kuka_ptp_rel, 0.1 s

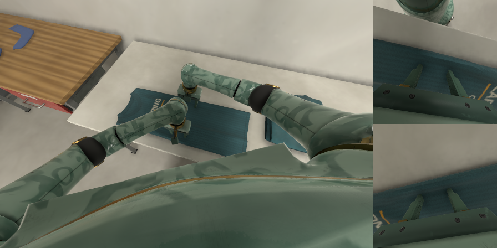R joints 56 18 -68 70 85 -102 -72, 509 -123 19, 0 0 -100, -49 -87 0, 60. L joints 46 6 -77 91 80 -117 87, 349 -29 20, 0 0 -100, 49 87 0, 60. Torso joints 377. Base. Camera 114 -14 592, 43 -10 -90, -22 -97 0

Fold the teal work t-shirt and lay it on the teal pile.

R: PTP_REL {A1 -0.15, A2 -0.04, A3 -0.03, A4 -0.11, A5 -0.20, A6 0.23, A7 -0.13}
L: PTP_REL {A1 -0.14, A2 -0.06, A3 -0.02, A4 -0.35, A5 -0.36, A6 0.38, A7 -0.39}
